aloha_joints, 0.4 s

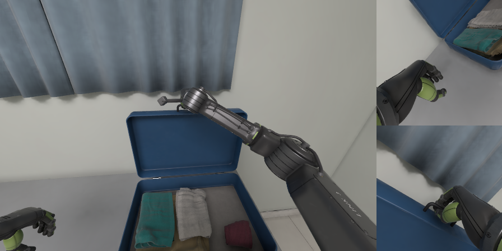R joints 91 19 -67 75 22 -67 59, 724 -80 1251, 63 -1 -78, 77 -4 63, 0, tips 15 43 122, 24 49 124, 5 47 122, -13 49 122, -28 57 110. L joints 71 99 -78 125 83 -46 9, 378 377 989, -1 0 -100, -94 33 1, 26, tips 15 -26 125, 21 -67 126, 4 -67 126, -13 -67 121, -28 -69 109. Torso joints 454. Base. Head -8 26. Camera 116 -11 1454, 89 -13 -44, -14 -99 0
[1.232, 1.727, -1.364, 2.178, 1.442, -0.800, 0.163, 0.27, 0.015, -0.026, 0.125, 0.021, -0.067, 0.126, 0.004, -0.067, 0.126, -0.013, -0.067, 0.121, -0.028, -0.069, 0.109, 1.592, 0.327, -1.170, 1.314, 0.385, -1.171, 1.024, 0.00, 0.015, 0.043, 0.122, 0.024, 0.049, 0.124, 0.005, 0.047, 0.122, -0.013, 0.049, 0.122, -0.028, 0.057, 0.110, 0.454, 0.000, 0.000, 0.000, -0.139, 0.455]

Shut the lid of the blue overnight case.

[1.232, 1.728, -1.365, 2.178, 1.442, -0.799, 0.162, 0.27, 0.015, -0.026, 0.125, 0.021, -0.067, 0.126, 0.004, -0.067, 0.126, -0.013, -0.067, 0.121, -0.028, -0.069, 0.109, 1.573, 0.387, -1.155, 1.532, 0.363, -1.321, 1.075, 0.00, 0.019, 0.072, 0.107, 0.019, 0.035, 0.117, 0.005, 0.043, 0.120, -0.012, 0.046, 0.121, -0.026, 0.053, 0.109, 0.454, 0.000, 0.000, 0.000, -0.139, 0.455]
